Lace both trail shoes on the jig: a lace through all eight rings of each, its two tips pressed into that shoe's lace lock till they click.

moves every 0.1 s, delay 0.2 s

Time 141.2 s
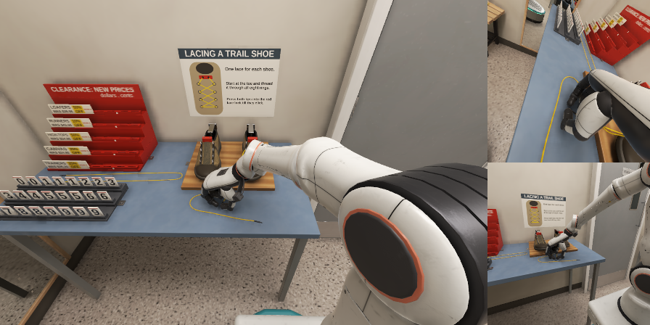C540 R478650368500600500408500539003t524549654i525585656m509562597r486558586l469557577e537538272

R502496503m500500503r500500503l501500502
R504492507i499501501m500500503r500500503l501500502
R506491513i500497500m500500503r500500503l501500502
R508492518i500496500m500500503r500500503l500500502
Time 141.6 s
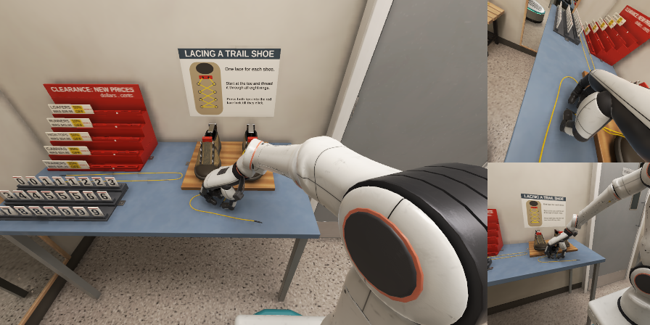C540 R479648369500600500408500539006t524548654i525590657m509562601r486558590l470556582e537538272

R507496514i500496500m499500503r500500503l500499502
R504498506i500498500m499500503
Rr500500501l501499501
hold
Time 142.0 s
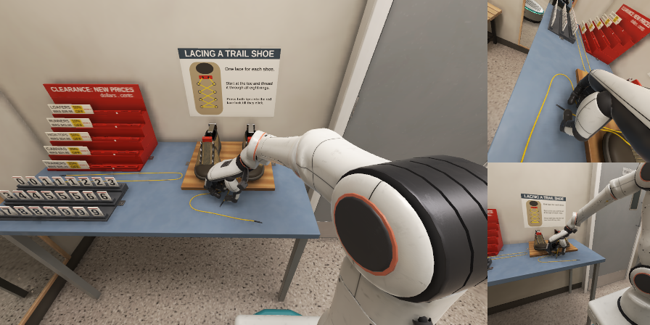C540 R481646375500600499408500539004t524548654i525586657m509561604r486558593l469556584e536539276

hold
R500502496
R500504494
R500504496
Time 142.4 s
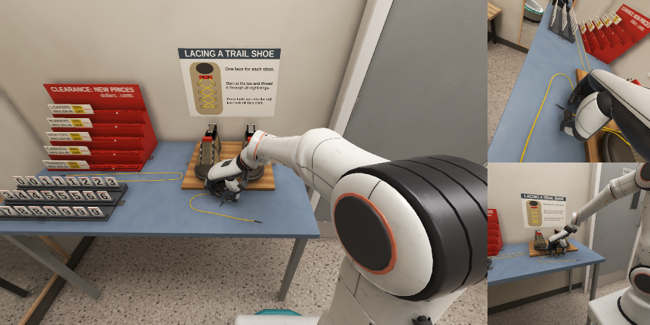C540 R481647374500600500408500539003t524549654i525586657m509561605r486557593l470555585e536539276

R500504499
R501506500
R501506499i501499499
R501503499
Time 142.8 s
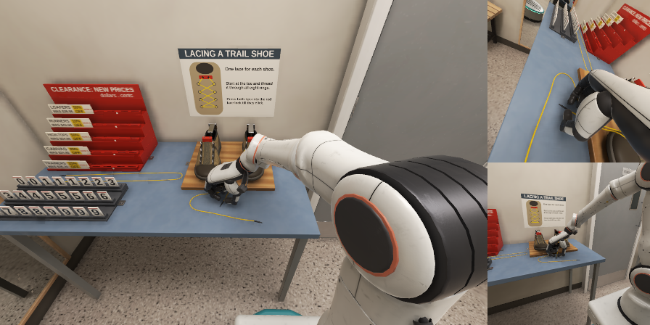C540 R481649373500600500408500539003t524549654i525586657m509561605r486557593l470555585e536539276

hold
Ri499499501
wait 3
Rt500504500i501496501
R501501499
Rt500504501i501496501
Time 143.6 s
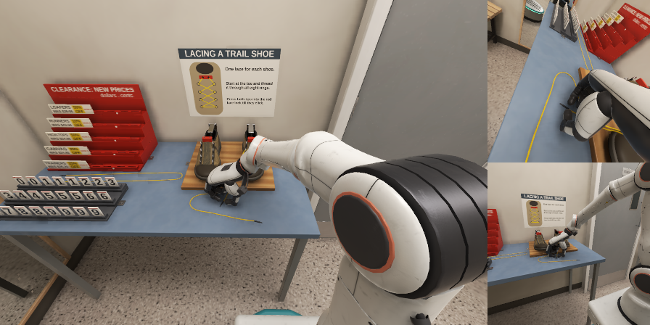C540 R481650373500600500408500539003t524549654i525585656m508561605r486557593l470555585e536539276

Rt500503501i500496501
Rt500503500i500496501
Rt500504500i500496501
Rt500504500i500496501
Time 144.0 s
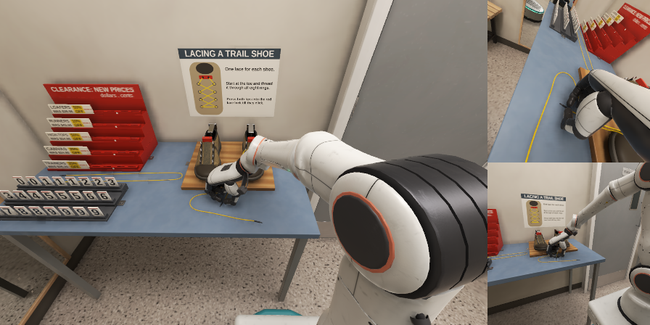C540 R481650373500600500408500539000t524554655i527579656m508561605r486557593l470555585e536539276

Rt500504500
Rt501506496i501494497m500500498r500500499l500500498
Rt502514492i502487492m500500496r500500496l501500496
Rt503520488i504481488m501500495
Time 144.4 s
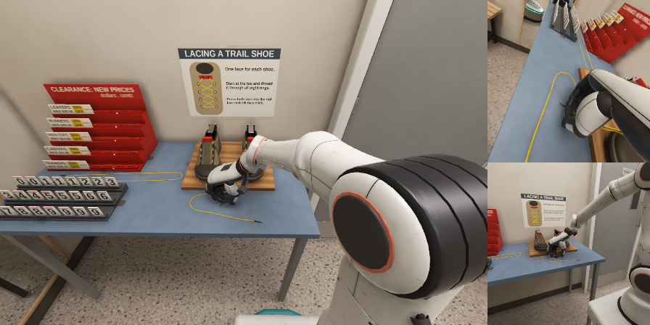C540 R481650373500600500408500539000t524557655i527575657m508561605r486557593l470555585e536539276

Rm500500495r500500496l501501496
Rm500500495r500500496l501501496
Rm500500496r500500496
Rm500500496r500501496l500501497
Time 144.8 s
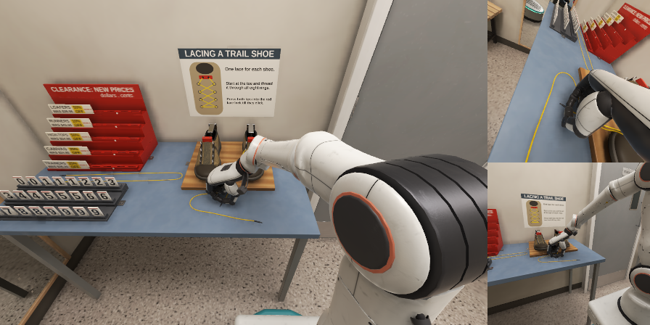C540 R481650373500600500408500539000t524557654i526575656m509562599r486557589l470556580e536539276

Rm500500496r500501496l500501497
R501500499m500500496r500501496l500501497
R501496499m500501496r499501496l500501497
R500491497
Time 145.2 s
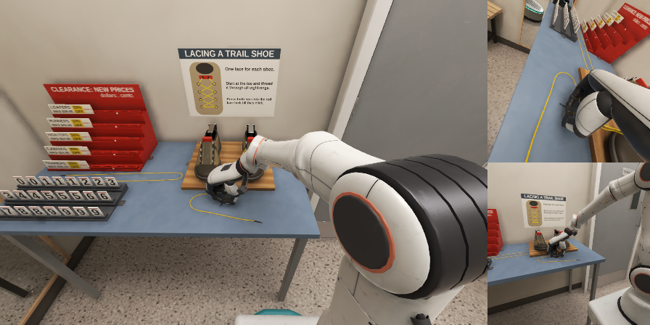C540 R481650373500600500408500539000t524557654i526575656m509562593r486558583l470557576e536539276

R499485495m500502498r499502498l500501498
R499487495
R500493498
R500498499
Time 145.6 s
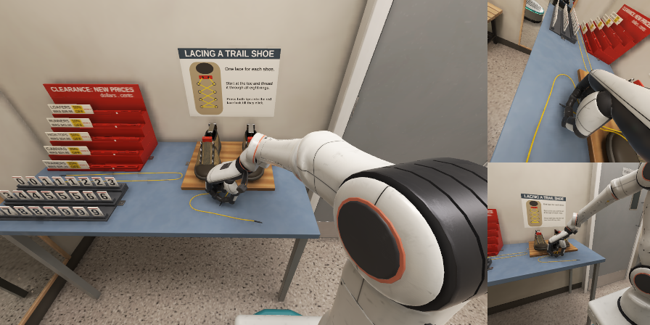C540 R481646372500600500408500539000t524557655i526575657m509564590r486559580l469559573e537538273

hold
hold
hold
R490489493502500501500
R478478485504500500500
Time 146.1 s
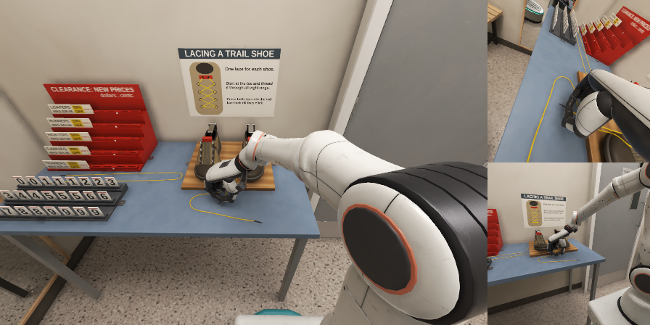C540 R480645372500600500408500539000t524557655i526575657m509564590r486560580l469559572e537538273

R467467478507500500500
R463463475508500500500
R465465476507500500500
R471471480505501501500
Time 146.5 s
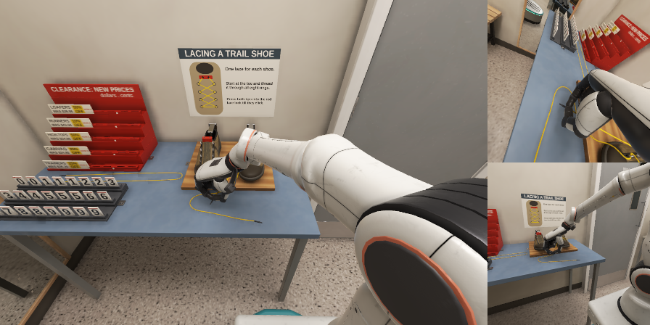C540 R469634365500600507408497540000t524557655i526575657m509564590r486560580l469559572e540537261

R482480489503506501500
R492487498501512501500
R499492505499518502500
R504495510498522502500
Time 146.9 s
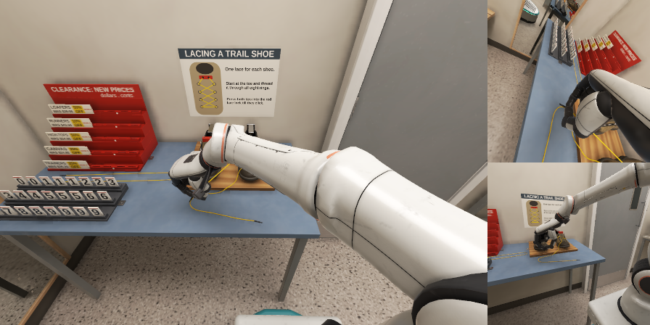C540 R459623359501599514411494546000t524557655i526575657m509564590r486560580l469559572e543537254

R506497512497524502500
R507497513497525502500
R508497513498525501500
R508497513499525501500
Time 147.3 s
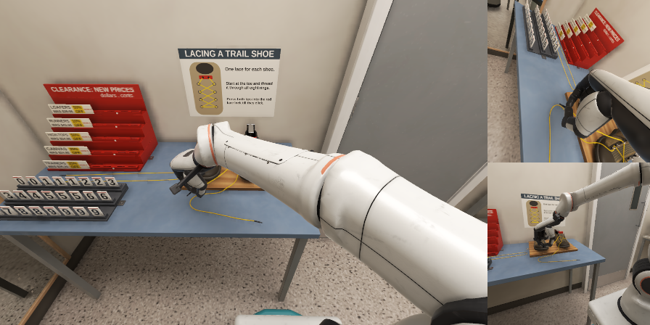C540 R460621363502600510431494573000t524557655i526575657m509564590r486560580l469559572e543537254

R508497514499524501500
R508496515498527501500
R510496518498533502500
R511496519499536503500
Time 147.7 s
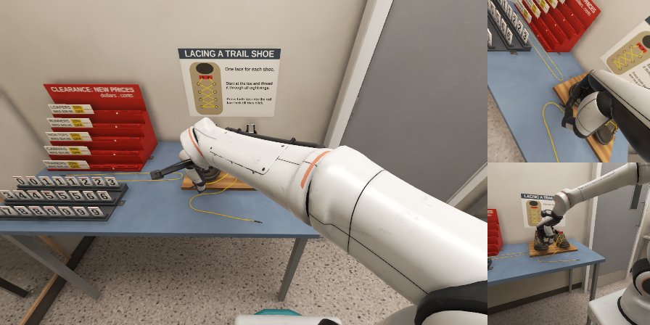C540 R462620369501600506464495593000t524557655i526575657m509564590r486560580l469559572e541537258

R513496522500540505500
R514495525501545507500
R514495527503547509500
R513496526505547510500
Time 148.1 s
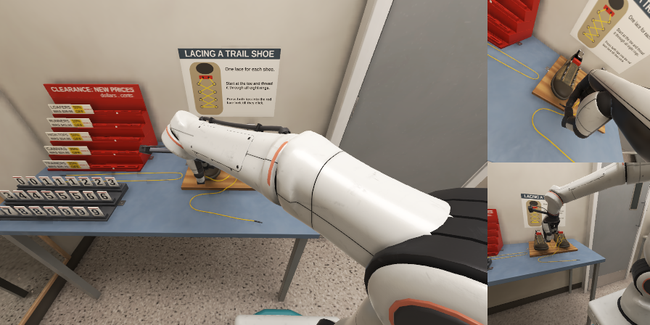C540 R467617378494600505521497598000t524557655i526575657m509564590r486560580l469559572e534537266

R514496527506548511500
R513496526506547511500
R512496527505546512500
R512496527504545514500
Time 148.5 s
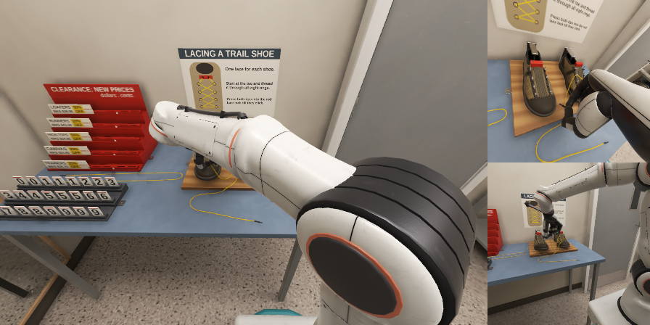C540 R471615391483596521581501559000t524557655i526575657m509564590r486560580l469559572e524541278

R513496528502545518500
R513496529501544522500
R513495528499541525500
R513494528499539527500
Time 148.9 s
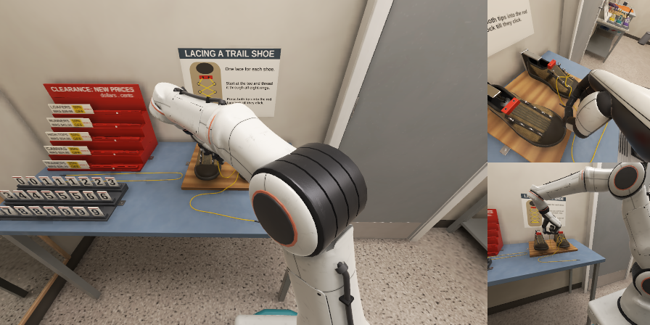C540 R476612404480590539597524495000t524557655i526575657m509564590r486560580l469559572e516548294

R514494529499538530500
R513494527499537531500
R513493524500534528500
R513493521500530524500
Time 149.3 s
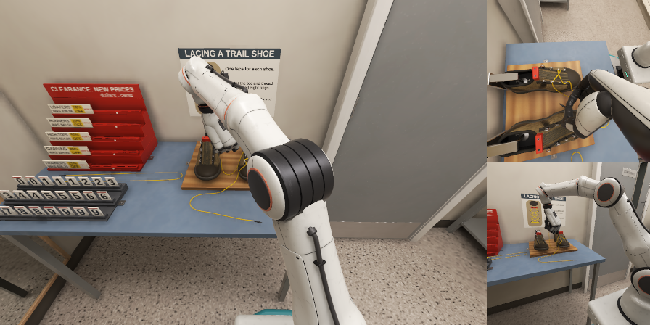C540 R481610417472580553559558444000t524557655i526575657m509564590r486560580l469559572e520554307

R517493514500524518500
R523492507500518513500
R530489500499514508500
R536489496498512503500
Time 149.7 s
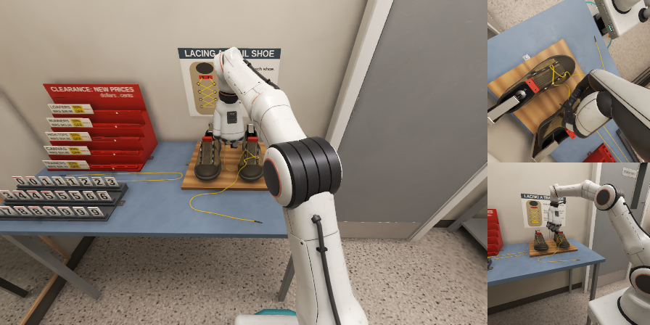C540 R487607425474572565511569428000t524557655i526575657m509564590r486560580l469559572e526554309

R537492495498510501500
R535495495497510500500
R524507496497510500500
R512519499497509499500
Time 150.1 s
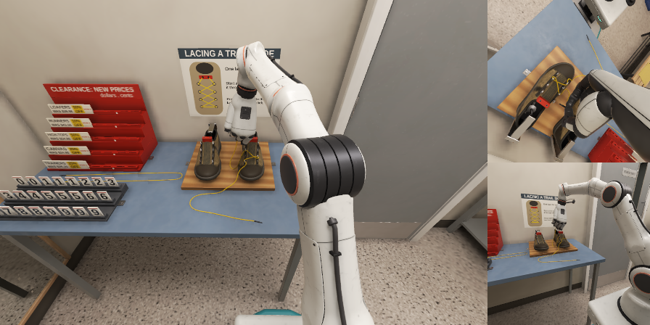C540 R502603425483572567494567426000t524557655i526575657m509564590r486560580l469559572e531551307

R505530501497508499500
R502534502498508499500
R501527502498507500500
R500515503499504500500
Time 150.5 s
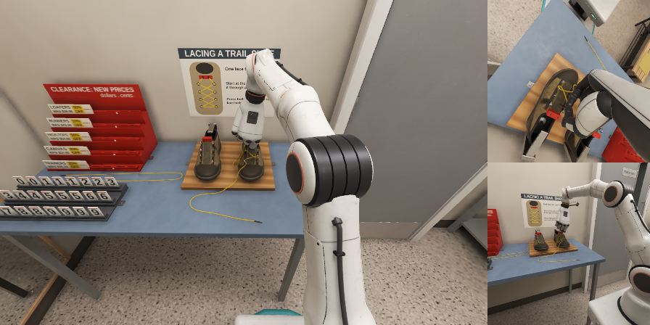C540 R508613425492576565484564424000t524557655i526575657m509564590r486560580l469559572e532552308

R501503509500502500500
R501494514
R501494511
hold
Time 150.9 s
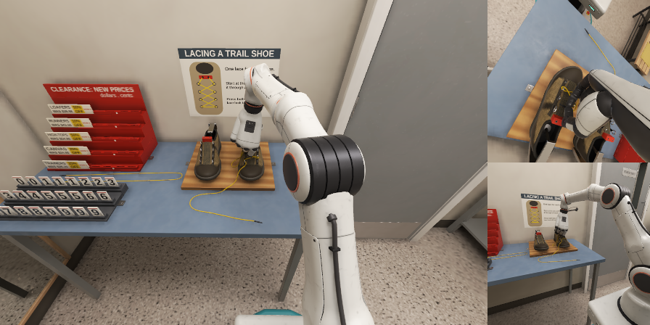C540 R508618428497576565480563425000t524557655i526575657m509564590r486560580l469559572e531556312

hold
hold
hold
R501500500
